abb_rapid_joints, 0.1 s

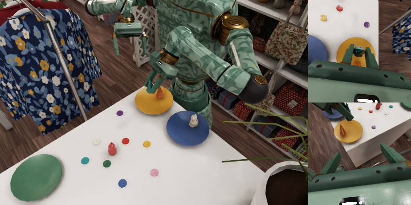R joints 85 40 -62 140 -138 83 1, 400 -13 131, 39 67 -63, 91 -36 18, 110. L joints 95 53 -71 139 -151 112 37, 454 172 99, 57 -11 -81, -17 -99 2, 31. Torso joints 291. Camera 845 664 729, -42 -51 -75, -76 65 -2
T_ROB_R: MoveAbsJ [84.7,39.6,-61.8,139.9,-138.1,83.2,1.4], vmax, fine, tool0;
T_ROB_R: g_MoveTo 110.0;
T_ROB_L: MoveAbsJ [95.0,52.7,-71.3,138.8,-151.0,111.8,36.6], vmax, fine, tool0;
T_ROB_L: g_MoveTo 31.2;
Set_torso [290.6];

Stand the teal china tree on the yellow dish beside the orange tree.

T_ROB_L: MoveAbsJ [94.5,52.8,-71.5,138.8,-151.5,111.4,36.7], vmax, fine, tool0;
T_ROB_L: g_MoveTo 21.3;
